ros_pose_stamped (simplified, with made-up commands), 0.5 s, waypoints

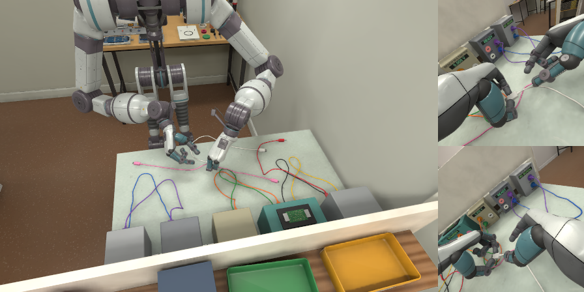R 510 94 84, 43 77 -47, 81 -56 -18, 16, tips 21 33 153, 23 83 155, 8 55 93. L 543 177 48, -9 -11 -99, -84 54 1, 4, tips 25 -40 133, 27 -73 135, 9 -56 78. Base. Camera 1180 28 943, -63 17 -76, 21 98 4
right_pose: {position: {x: 0.5097, y: 0.0940, z: 0.0839}, orientation: {x: -0.781, y: -0.356, z: -0.413, w: 0.306}}
right_gripper: {position: 0.0157}
right_thumb: {thumb_x: 0.0212, thumb_y: 0.0327, thumb_z: 0.1531}
right_index: {index_x: 0.0229, index_y: 0.0831, index_z: 0.1548}
right_middle: {middle_x: 0.0084, middle_y: 0.0546, middle_z: 0.0933}
left_pose: {position: {x: 0.5426, y: 0.1767, z: 0.0479}, orientation: {x: 0.477, y: -0.876, z: 0.029, w: 0.067}}
left_gripper: {position: 0.0039}
left_thumb: {thumb_x: 0.0246, thumb_y: -0.0399, thumb_z: 0.1329}
left_index: {index_x: 0.0268, index_y: -0.0729, index_z: 0.1352}
left_middle: {middle_x: 0.0089, middle_y: -0.0556, middle_z: 0.0783}
base: {forward: 0.0000, left: 0.0000, turn_left: 0.000}

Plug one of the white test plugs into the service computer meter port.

right_pose: {position: {x: 0.5219, y: 0.1221, z: 0.0519}, orientation: {x: -0.781, y: -0.356, z: -0.412, w: 0.307}}
right_thumb: {thumb_x: 0.0209, thumb_y: 0.0325, thumb_z: 0.1531}
right_index: {index_x: 0.0223, index_y: 0.0835, index_z: 0.1547}
right_middle: {middle_x: 0.0083, middle_y: 0.0546, middle_z: 0.0933}
left_pose: {position: {x: 0.5463, y: 0.1656, z: 0.0379}, orientation: {x: 0.477, y: -0.876, z: 0.031, w: 0.066}}
left_gripper: {position: 0.0000}
left_thumb: {thumb_x: 0.0264, thumb_y: -0.0462, thumb_z: 0.1307}
left_index: {index_x: 0.0275, index_y: -0.0671, index_z: 0.1322}
left_middle: {middle_x: 0.0089, middle_y: -0.0556, middle_z: 0.0790}
base: {forward: -0.0002, left: 0.0000, turn_left: 0.001}
